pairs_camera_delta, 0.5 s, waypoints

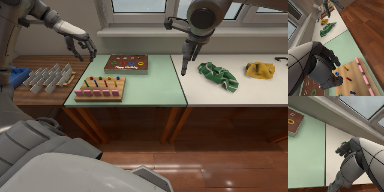R 173 -134 445, 0 67 74, 43 -67 61, 104, tips 9 -10 133, 25 112 135, 7 113 135, -11 113 131. L -268 -176 487, 0 67 74, -98 14 -12, 27, tips 15 -29 134, 26 -73 135, 6 -71 135, -11 -43 72. Base. Camera 487, 0 -67 -74

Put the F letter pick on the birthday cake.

R: position x=+0 y=+0 z=+0 rotation rx=-0.1 ry=+0.0 rz=+0.0 | L: position x=+0 y=+20 z=+3 rotation rx=+0.0 ry=+14.2 rz=+15.6 grip=-5 thumb thumb_x=+0 thumb_y=-1 thumb_z=+0 index index_x=-1 index_y=+1 index_z=+0 middle middle_x=+1 middle_y=+0 middle_z=+0 ring ring_x=+0 ring_y=+0 ring_z=+0 | base forward=+0 left=+0 turn_left=+0.0
